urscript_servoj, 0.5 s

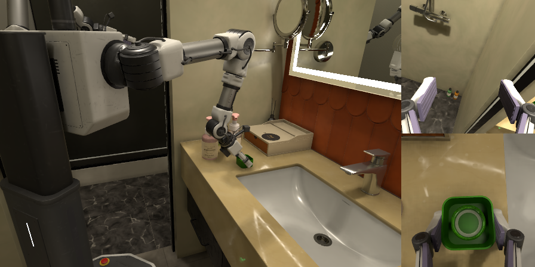R joints 104 24 119 19 58 0, 475 -441 823, 48 -42 -77, -66 -75 0, 58. L joints 162 24 121 106 -32 42, 602 216 1284, 73 -60 -33, -55 -80 23, 80. Torso joints 735. Camera -481 -676 1327, 84 39 -37, 42 -91 1
servoj([1.8083, 0.4127, 2.0857, 0.3271, 1.0108, 0.0049]) # right
rq_move(102) # right
servoj([2.8203, 0.4138, 2.1122, 1.8491, -0.5652, 0.7406]) # left
rq_move(43) # left
set_torso([0.735])

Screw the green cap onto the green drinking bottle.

servoj([2.1263, 0.5070, 2.3145, 0.4131, 1.0011, -0.0512]) # right
rq_move(127) # right
servoj([2.6193, 0.4093, 2.1357, 1.7279, -0.7889, 0.6747]) # left
